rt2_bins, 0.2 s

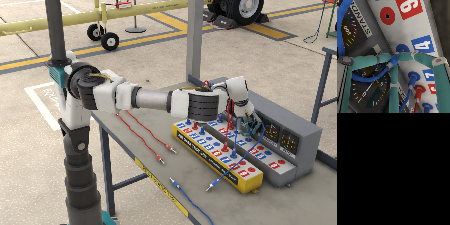R 705 -337 114, 43 4 -90, -53 82 -22, 13, tips 0 -12 199, 12 7 200, -10 7 200. Base. Camera -408 -1311 1020, 49 72 -49, 83 -56 1

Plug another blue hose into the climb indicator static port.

0 126 129 128 128 128 128 255 128 128 128 128 128 128 128 128 128 128 128 128
